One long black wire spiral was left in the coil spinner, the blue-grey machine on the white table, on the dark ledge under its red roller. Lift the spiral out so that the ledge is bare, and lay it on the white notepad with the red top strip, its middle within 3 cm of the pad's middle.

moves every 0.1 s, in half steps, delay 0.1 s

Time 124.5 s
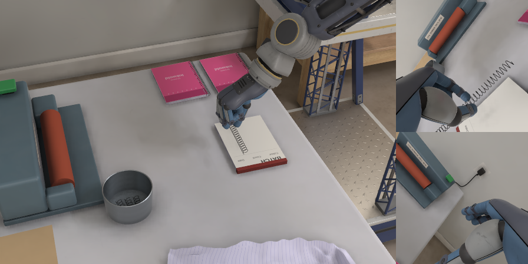C541 R470618508500600500405500469081t513490603i518589604m503590605r489590602e524524578 L522673454498600499595502531001t513470604i513451604m505462553r491464547e609572462

L538536506
R502498502 L520532504
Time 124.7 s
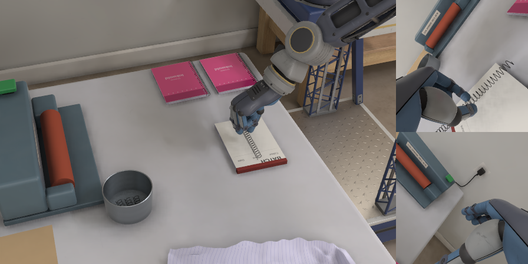C541 R470618508500600500405500469081t513490603i518589604m503590605r489590602e524524578 L527677454498600500595502531001t513470604i513451604m505462553r491464547e614577463

L508522503
L504510502
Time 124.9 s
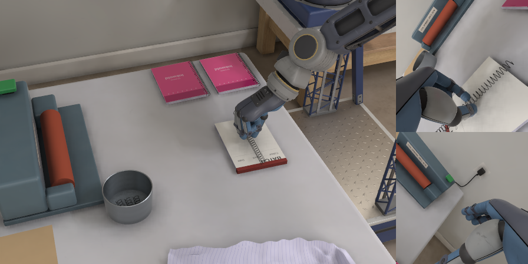C541 R470619508500600500405500469081t513490603i518589604m503590605r489590602e524524578 L528680455498600500595502531001t513470604i513451604m505462553r491464547e614578462

L502504502
hold
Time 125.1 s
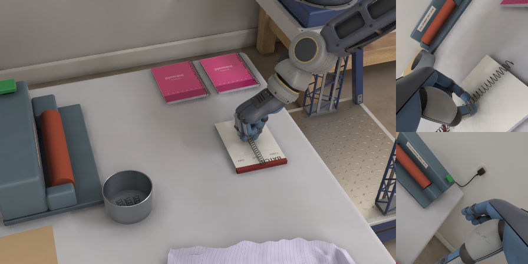C541 R470619508500600500405500469081t513490603i518589604m503590605r489590602e524524578 L528681455498600500595502531001t513470604i513451604m505462553r491464547e615580462

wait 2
Lt501495499i501504499
Lt499500500i500501500
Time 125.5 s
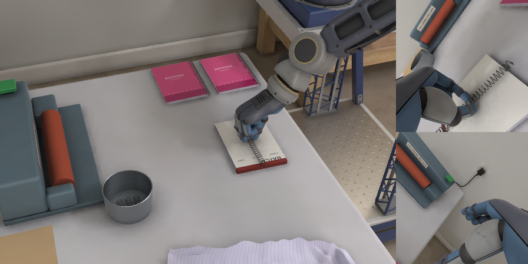C541 R470618508500600500405500469081t513490603i518589604m503590605r489590602e524524578 L528681455498600500595502531001t513470604i513451604m505462553r491464547e615580462

Lt500502500i500498500
Lt500504500i500496500
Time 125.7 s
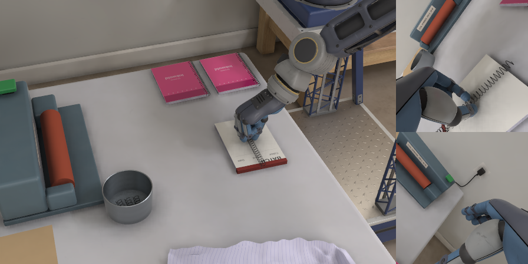C541 R470618508500600500405500469081t513490603i518589604m503590605r489590602e524524578 L528681455498600500595502531002t512471604i513450605m505462553r491464547e615580462

Lt500507500i499493500m500500502r500501502
Lt500507500m500502503r500502505
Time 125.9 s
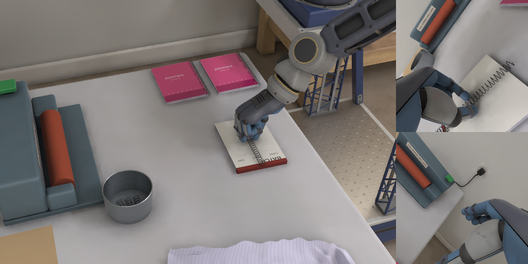C541 R470618508500600500405500469081t513490603i518589604m503590605r489590602e524524578 L528681455498600500595502531006t512474604i513448605m505462553r491464547e615580462

Li499496500m500501506r500502505
Li500498500m500500504r500501505
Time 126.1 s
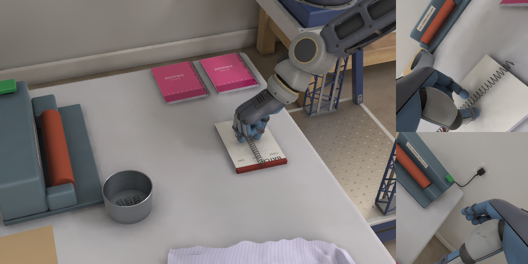C541 R470618508500600500405500469081t513490603i518589604m503590605r489590602e524524578 L528681455498600500595502531012t512478604i513443605m505464555r491466550e615580462

L502492500t500504500i500496500m500500502r500500504
L502484500m500500502
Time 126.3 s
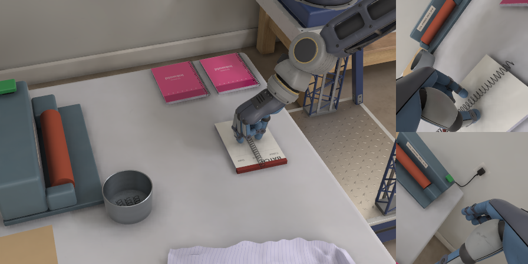C541 R470618508500600500405500469081t513490603i518589604m503590605r489590602e524524578 L528681455498600500595502531013t512479604i512442605m505464558r491466552e615580462

L500470502t500505501i500495501
L500454502m500500504
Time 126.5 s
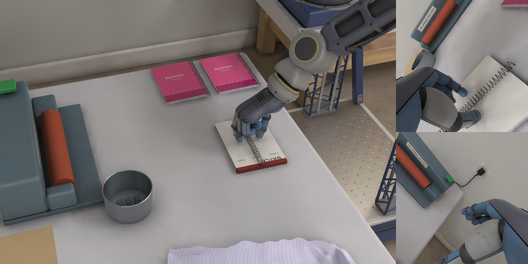C541 R470618508500600500405500469081t513490603i518589604m503590605r489590602e524524578 L528679454498600500595502531018t512482604i512439605m505464559r491466555e614577463

L502436502t500505500i500495500
L502424502t501503500
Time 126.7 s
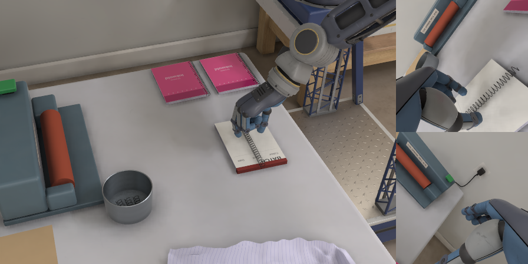C541 R470618508500600500405500469081t513490603i518589604m503590605r489590602e524524578 L528673455498600500595502531022t512485605i513437606m505464561r491466555e612569466

L502426502t501505500i500496500
L502436500i500497500
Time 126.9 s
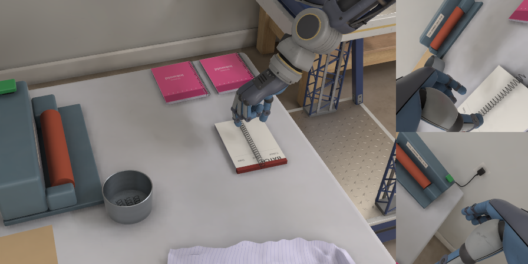C541 R470618508500600500405500469081t513490603i518589604m503590605r489590602e524524578 L528667455498600499595502531025t512487604i512435605m505464562r491466555e611564468

L502456500
L502480502t500501500
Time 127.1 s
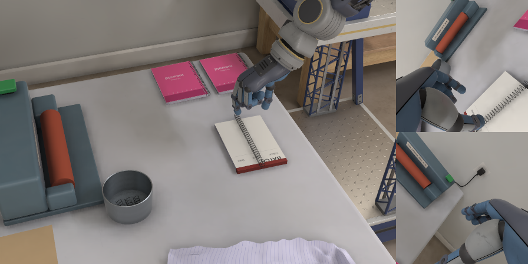C541 R470618508500600500405500469081t513490603i518589604m503590605r489590602e524524578 L528659455498600499595502531029t513489605i512432605m505464563r491466555e608553474

L502494502
hold
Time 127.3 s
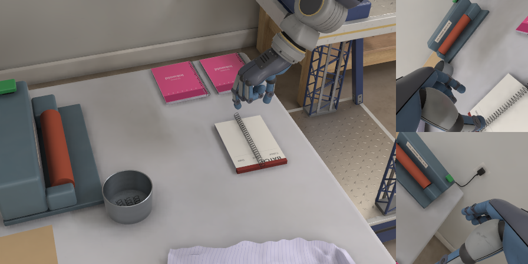C541 R470619508500600500405500469081t513490603i518589604m503590605r489590602e524524578 L528658455498600500595502531029t513490605i512432605m505464563r491466555e608552474

hold
hold
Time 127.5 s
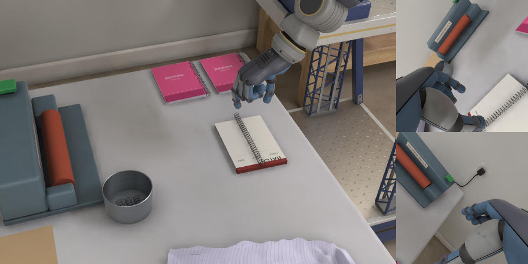C541 R470618508500600500405500469081t513490603i518589604m503590605r489590602e524524578 L528658455498600500595502531029t513490605i512432605m505464563r491466555e608552474

hold
hold
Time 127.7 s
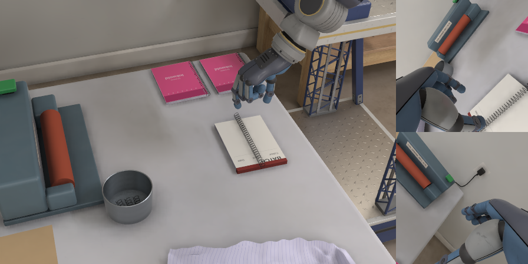C541 R470618508500600500405500469081t513490603i518589604m503590605r489590602e524524578 L528658455498600500595502531029t513490605i512432605m505464563r491466555e608552474

hold
hold
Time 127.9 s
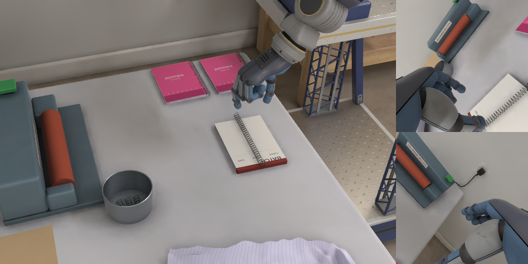C541 R470618508500600500405500469081t513490603i518589604m503590605r489590602e524524578 L528658455498600500595502531029t513490605i512432605m505464563r491466555e608552474

hold
hold
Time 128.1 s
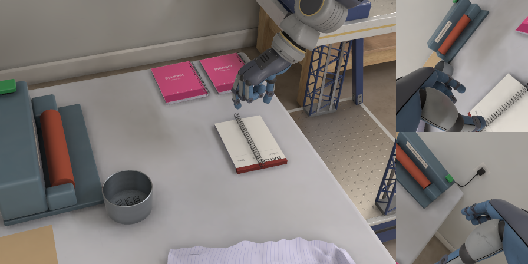C541 R470618508500600500405500469081t513490603i518589604m503590605r489590602e524524578 L528658455498600500595502531029t513490605i512432605m505464563r491466555e608552474

done
